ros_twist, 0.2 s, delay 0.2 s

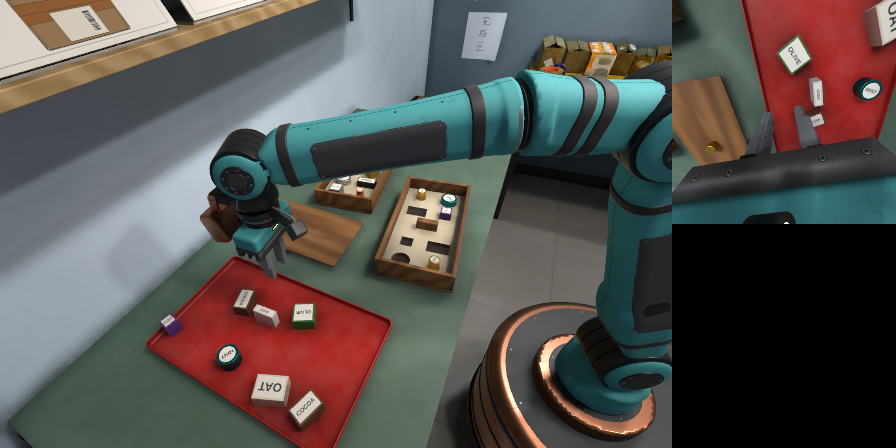R 808 103 111, -1 0 -100, 21 98 -1, 30. Base. Camera 574 490 584, 20 -72 -66, -98 -20 -7

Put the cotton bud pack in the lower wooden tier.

twist: {linear: {x: 0.015, y: 0.053, z: -0.063}, angular: {x: 0.00, y: 0.00, z: 0.00}}
gripper: {position: 0.030}
cmd_vel: {linear: {x: 0.000, y: 0.000}, angular: {z: 0.00}}
